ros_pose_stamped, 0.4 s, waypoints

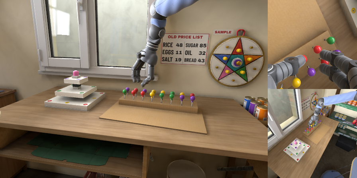R 773 -371 998, 9 29 -95, 61 74 29, 28, tips 0 -26 176, 15 24 178, -15 25 178. Base. Camera -104 -498 1196, 95 17 -26, 19 -98 2
pose: {position: {x: 0.7733, y: -0.3707, z: 0.9978}, orientation: {x: -0.325, y: -0.933, z: -0.155, w: 0.005}}
gripper: {position: 0.0278}
thumb: {thumb_x: 0.0000, thumb_y: -0.0258, thumb_z: 0.1763}
index: {index_x: 0.0152, index_y: 0.0240, index_z: 0.1782}
middle: {middle_x: -0.0152, middle_y: 0.0250, middle_z: 0.1778}
base: {forward: 0.0000, left: 0.0000, turn_left: 0.000}

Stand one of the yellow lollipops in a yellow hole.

pose: {position: {x: 0.7735, y: -0.4423, z: 0.9679}, orientation: {x: -0.353, y: -0.917, z: -0.187, w: -0.002}}
gripper: {position: 0.0283}
thumb: {thumb_x: 0.0000, thumb_y: -0.0261, thumb_z: 0.1764}
index: {index_x: 0.0152, index_y: 0.0244, index_z: 0.1783}
middle: {middle_x: -0.0152, middle_y: 0.0256, middle_z: 0.1778}
